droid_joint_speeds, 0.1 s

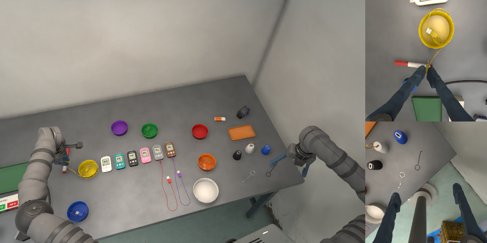R joints 68 71 -56 116 138 -132 -64, 435 -385 193, 0 0 -100, -42 -91 0, 124. L joints 102 58 -123 60 -103 83 -119, 596 608 98, 8 10 -99, -99 8 -7, 4. Camera 19 162 1227, 56 -9 -83, -10 -99 4

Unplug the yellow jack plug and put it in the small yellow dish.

[0.00, 0.00, 0.00, 0.00, 0.00, 0.00, 0.01, 0.00, -0.08, -0.09, -0.05, 0.37, -0.24, -0.33, -0.30, 1.00]
